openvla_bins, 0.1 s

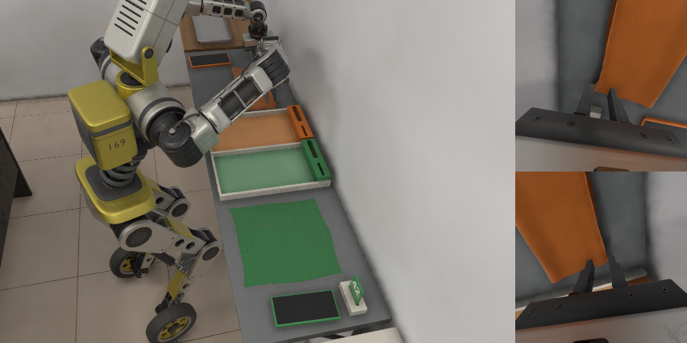R 50 -256 1560, 4 66 75, 98 -17 10, 26. L 7 -415 1704, 4 66 75, -98 17 -10, 26. Base. Camera 1845, 6 -68 -73

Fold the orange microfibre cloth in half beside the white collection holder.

134 124 126 128 127 129 61 134 124 126 128 127 128 60 128 128 128
